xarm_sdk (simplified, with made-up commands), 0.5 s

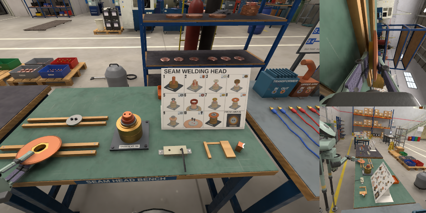R 550 484 41, 93 -32 -16, 15 -5 99, 20. Base. Head -4 40. Camera 241 -5 538, 76 -5 -64, -6 -100 0
arm.set_servo_cartesian([550.4, 483.6, 41.4, 99.1, 0.0, 71.1])
arm.set_gripper_position(142)
base.move(0.0, 0.0, 0.0)
head.move(-3.5, 40.0)

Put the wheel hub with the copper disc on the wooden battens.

arm.set_servo_cartesian([550.8, 482.8, 42.0, 99.6, -0.1, 71.0])
arm.set_gripper_position(354)
head.move(-3.7, 40.0)
